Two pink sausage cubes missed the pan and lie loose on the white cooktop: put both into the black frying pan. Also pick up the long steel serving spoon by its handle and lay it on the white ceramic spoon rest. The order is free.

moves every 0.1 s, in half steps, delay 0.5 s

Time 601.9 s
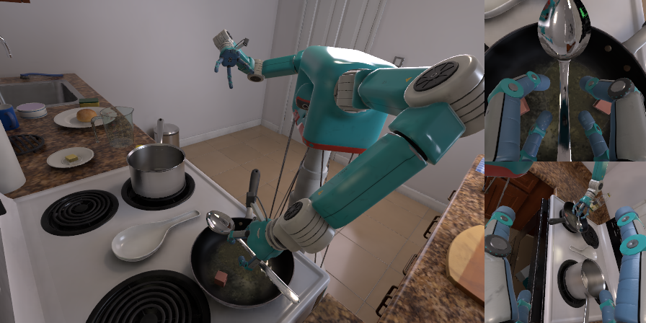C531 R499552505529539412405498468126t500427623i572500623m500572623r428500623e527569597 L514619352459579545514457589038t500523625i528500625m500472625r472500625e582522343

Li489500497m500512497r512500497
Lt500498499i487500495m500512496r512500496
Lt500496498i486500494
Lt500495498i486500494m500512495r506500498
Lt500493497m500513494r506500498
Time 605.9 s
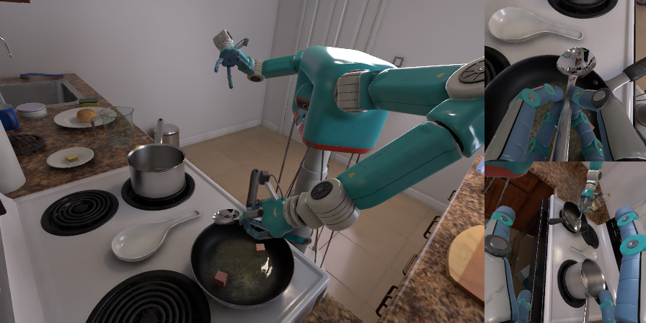C531 R499552505529539412405498468126t500427623i572500623m500572623r428500623e527569597 L515606357440567543502448585006t500512624i511500624m500493623r492500623e599520345

Lt500491493m500515490
Lm500516490
L501494498
L497482501500498500500t500500501m500503499r505500497
L490468505500494500500t500501503r508500496
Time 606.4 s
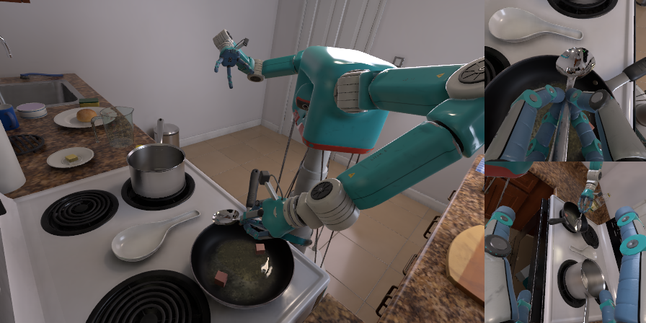C531 R499552505529539412405498468126t500427623i572500623m500572623r428500623e527569597 L515606357440567543502448585004t500510624i510500623m500493623r493500623e599520345

L468472514502484501500r511500494
L444484521503474503500m500503498r514500492
L433496524503468503500t500497500r516500490
L433500524503464503500t500495497
L440502522501462503500
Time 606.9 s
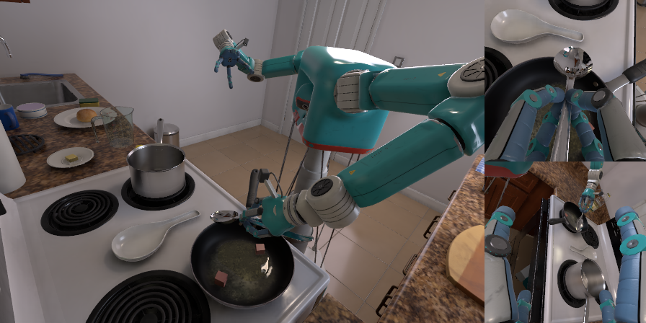C531 R499552505529539412405498468126t500427623i572500623m500572623r428500623e527569597 L514603357439568541500448585005t500511624i510500623m500493623r492500623e600518346

L444502521501462503500
L447504520501462503500
L450504517499462504500
L454504516497464503500
L461504516499464502500
